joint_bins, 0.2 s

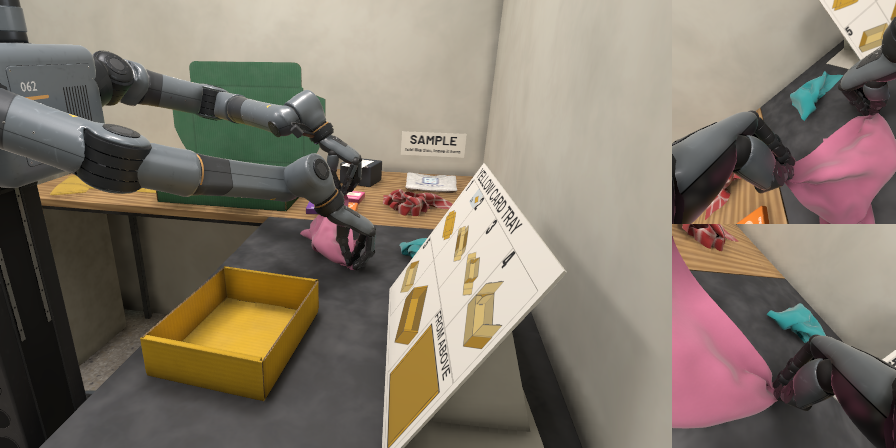R joints 71 11 -80 53 48 -50 55, 698 93 17, -4 -1 -100, 96 27 -4, 0, tips 16 38 124, 24 48 124, 6 51 125, -13 48 121. L joints 41 66 -46 104 49 -61 47, 649 276 121, 0 -1 -100, -100 2 0, 0, tips 16 -36 122, 23 -46 123, 6 -49 124, -13 -48 121. Torso joints 633. Base. Camera 803 -809 444, -15 92 -35, 99 16 1

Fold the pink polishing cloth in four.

128 128 128 128 128 128 128 0 129 132 127 128 126 127 128 127 128 128 128 128 128 128 128 128 128 128 128 1 128 128 128 128 128 128 128 128 128 128 128 128 128 128 128 128
